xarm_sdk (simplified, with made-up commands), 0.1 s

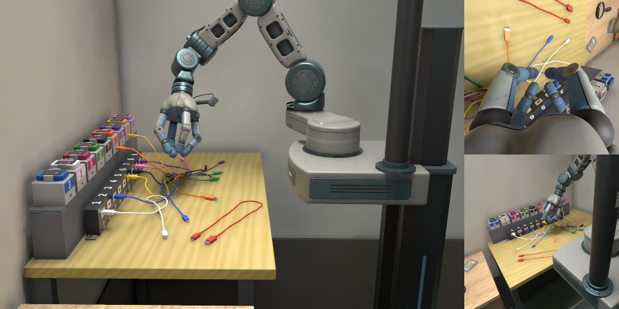R 475 3 138, 3 58 -82, 87 39 31, 24, tips 0 -22 157, 21 0 158, 0 21 157, -22 0 157. Base. Camera 267 1257 479, 5 -96 -27, -100 -5 0
arm.set_servo_cartesian([475.3, 2.6, 138.4, 159.1, -29.3, 124.9])
arm.set_gripper_position(129)
arm.move_thumb(0.0, -21.8, 157.5)
arm.move_index(21.5, 0.0, 157.7)
arm.move_middle(0.0, 21.4, 157.5)
arm.move_ring(-21.6, 0.0, 157.3)
base.move(0.0, 0.0, 0.0)

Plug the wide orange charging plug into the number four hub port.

arm.set_servo_cartesian([462.8, 7.8, 132.2, 160.7, -29.1, 133.6])
arm.set_gripper_position(128)
arm.move_index(21.4, 0.0, 157.7)
arm.move_ring(-21.5, 0.0, 157.4)
